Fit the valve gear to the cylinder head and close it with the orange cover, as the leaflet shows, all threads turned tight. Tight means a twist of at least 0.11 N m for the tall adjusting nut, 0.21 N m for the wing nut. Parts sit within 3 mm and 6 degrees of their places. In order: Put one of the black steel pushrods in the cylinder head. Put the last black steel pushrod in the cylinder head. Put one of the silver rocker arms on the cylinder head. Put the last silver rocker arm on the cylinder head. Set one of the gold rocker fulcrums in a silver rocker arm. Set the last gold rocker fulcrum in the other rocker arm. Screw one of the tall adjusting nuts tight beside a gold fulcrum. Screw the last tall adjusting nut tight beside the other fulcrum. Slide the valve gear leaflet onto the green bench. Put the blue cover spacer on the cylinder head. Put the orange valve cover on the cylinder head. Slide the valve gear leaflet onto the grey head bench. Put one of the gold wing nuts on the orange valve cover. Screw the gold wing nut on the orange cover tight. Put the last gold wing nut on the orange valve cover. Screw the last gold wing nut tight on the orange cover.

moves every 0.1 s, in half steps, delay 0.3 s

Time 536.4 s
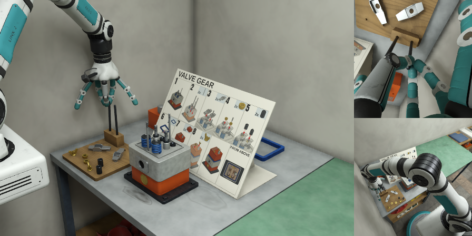C525 R440651602500600500486500599004t500491646i598468640m506505647r492510648l402468640e413533520

Ri510497492m505510500r496506500l490497492
Ri508497494l492497494
Rt500498500i505498496l495498496
Ri503499497l497499497
hold
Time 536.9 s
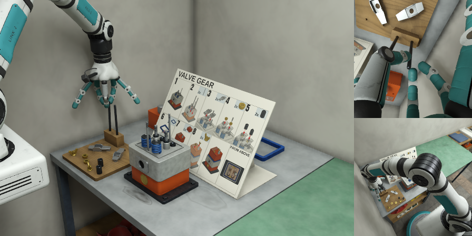C525 R440651602500600500486500599021t500481646i605466635m511514646r488515647l395466635e413533520

Ri501500499l499500499
Ri504499496l496499496
R501490497i504499496l496499496
R501476497
R501460497i502499498l496499497
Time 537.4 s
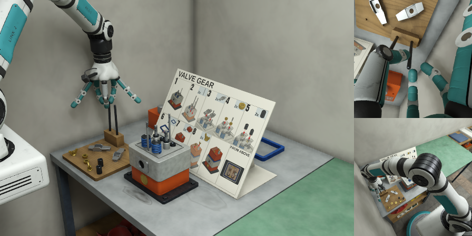C525 R440651602500600500486500599029t500478646i609465632m513518647r487518647l391464632e413533520

R500448496
R500446496l497499497
R499452498i503499497
R499466498
hold
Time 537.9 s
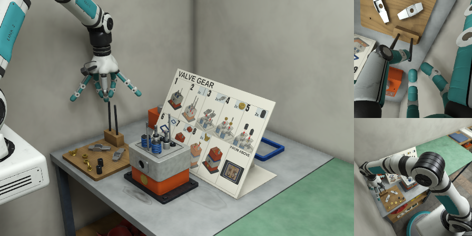C525 R440643602500600500486500599029t500478646i610464632m513518647r487518647l388464630e413530517

R501494497l501500501
hold
hold
Rt500497500m502502500r498503499
R499498498501500502500t500493500m504505500r496506499
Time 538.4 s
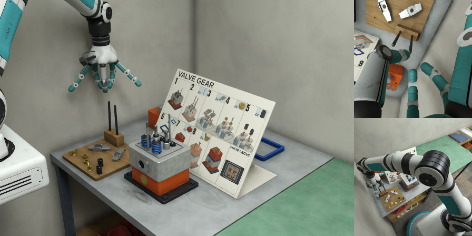C525 R440636602500600500486500599029t500478646i611464631m513518647r487518647l387463629e412528515

Rt500492500m505506500r495507500
R501498497
Rm502503500
hold
R501502497t500502500m499499500r502498500
R504520495t500505500m497496500r503496500
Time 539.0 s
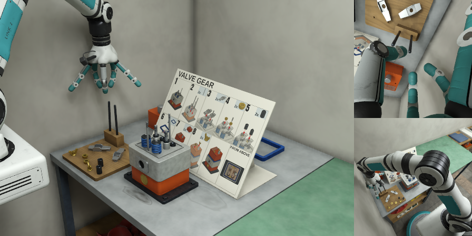C525 R440636602500600500486500599044t500470647i611464631m518524646r482524647l387463629e412528515

R508540493
R507546491t500505500m497496500r503495500
R503544493t500505500m497496500r503495500
R501534495t500505500m497496500r503495500
R501526497t500505500m497496500r504495500
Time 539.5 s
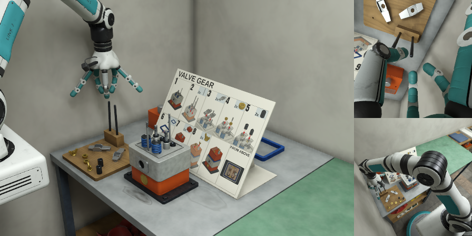C525 R441642602500600500486500599037t500474647i611464631m516521647r484521647l387463629e413530516

R499514498t500505500m497496500r504495500
R499508498t500505500m497496500r504495499
Rt500505500m497496500r504495499
Rt500505500m497496500r504495500
Rt500505500m497496500r503496500
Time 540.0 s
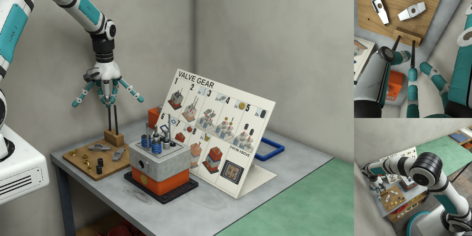C525 R441650602500600500486500599024t500480647i611464631m512517647r488515647l387463629e414533519

Rt500505500m496496500r503496500
Rt500505500m496495500r504495500
Rt500505500m496495500r504495501
Rt500500499m496495499r501499499
Rt500503498m498497498r502497497
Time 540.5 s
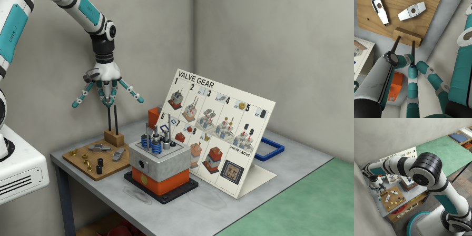C525 R441651602500600500486500599008t500488647i611464631m508511647r493509647l387463629e414533519

Rt500507496i499500500m496495496r504495495l502501502
Rt500512494i496501503m495494495r506492495l505502505
R500494496t500511494i494502505m495493495r506492495l506502505
R500478496i494502505m495492494l506502505
R501454497i496501503l506502505
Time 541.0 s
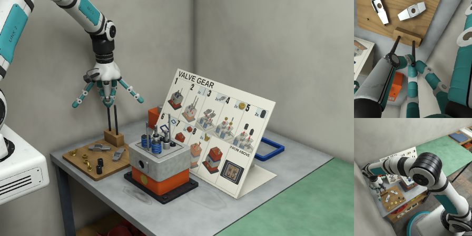C525 R441651602500600500486500599004t500489647i611464631m506508647r495507647l388464630e414533519

R501418497l506502505
R500386496i499501501l506502505
R503370493
R509370488i498501501r505492495
R519376477500502500500
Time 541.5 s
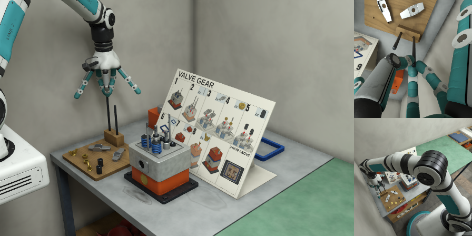C525 R441638602500600500486500599003t500491647i601467639m506508647r495506647l397467637e413530516

R529382466500504500500
R547400446498506501500i497501502
R564424429498506501500i496501503
R577452414500506500500
R582474407499506498500i499500501r504492495
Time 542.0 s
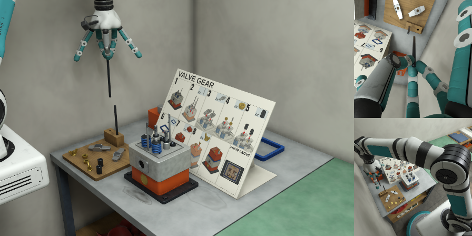C525 R447604596500600501488499599003t500491647i599468641m506508647r495506647l400468640e411520503

R585490405499506498500t500510494i503499498
R585498405500506500500
R584502403500506500500
R584504403499508498500
R581508409497508499500
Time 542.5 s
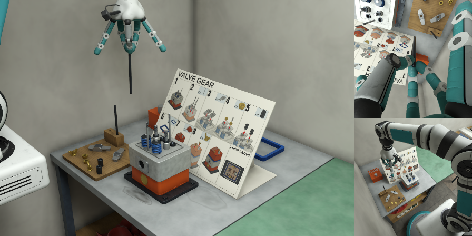C525 R469595572500600501494499600003t500491647i597469642m506508647r495506647l400468640e413513489

R571510420497508499500
R542508449
R512502481
hold
hold
